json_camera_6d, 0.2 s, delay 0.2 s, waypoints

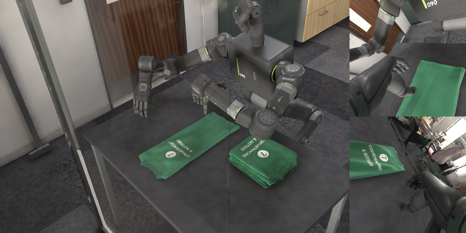R -132 -32 1721, 3 79 61, -23 60 -77, 58, tips 15 11 124, 21 83 125, 4 83 125, -13 84 121, -28 85 109. L 143 -47 1698, 9 78 62, 2 62 -79, 58, tips 15 -10 125, 21 -83 125, 4 -83 125, -13 -84 122, -28 -86 109. Base. Camera 1152, -9 -78 -62
{"right": {"position": [-0.132, -0.032, 1.721], "rotation": [0.973, 0.117, -0.201, -0.230, 0.599, -0.767], "gripper": 0.058, "thumb": [0.015, 0.011, 0.124], "index": [0.021, 0.083, 0.125], "middle": [0.004, 0.083, 0.125], "ring": [-0.013, 0.084, 0.121], "little": [-0.028, 0.085, 0.109]}, "left": {"position": [0.143, -0.047, 1.698], "rotation": [0.996, -0.085, -0.037, 0.024, 0.619, -0.785], "gripper": 0.058, "thumb": [0.015, -0.010, 0.125], "index": [0.021, -0.083, 0.125], "middle": [0.004, -0.083, 0.125], "ring": [-0.013, -0.084, 0.122], "little": [-0.028, -0.086, 0.109]}, "base": [0.000, 0.000, 0.000]}

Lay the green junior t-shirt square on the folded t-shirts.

{"right": {"position": [-0.086, -0.018, 1.708], "rotation": [0.910, 0.202, -0.362, -0.409, 0.585, -0.700], "gripper": 0.058, "thumb": [0.015, 0.010, 0.124], "index": [0.021, 0.084, 0.125], "middle": [0.004, 0.084, 0.125], "ring": [-0.013, 0.084, 0.121], "little": [-0.028, 0.085, 0.109]}, "left": {"position": [0.135, -0.009, 1.655], "rotation": [0.965, 0.088, -0.246, -0.247, 0.616, -0.748], "gripper": 0.058, "thumb": [0.015, -0.010, 0.125], "index": [0.021, -0.084, 0.125], "middle": [0.004, -0.083, 0.125], "ring": [-0.013, -0.084, 0.122], "little": [-0.027, -0.086, 0.109]}, "base": [0.000, 0.000, 0.000]}
